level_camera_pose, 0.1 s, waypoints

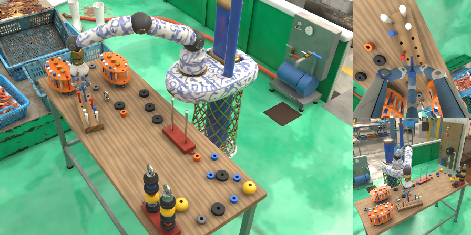R -463 1148 1507, 0 100 0, -89 0 46, 9, tips 0 -11 145, 10 6 146, -12 7 145. Base. Camera 1326, 1 67 74, 100 -1 0
R384787627500600500411500546009t500500500i500500500m500500500 B500500500

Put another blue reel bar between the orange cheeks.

R397777647500600500405500532023t500524484i469482474m530482475
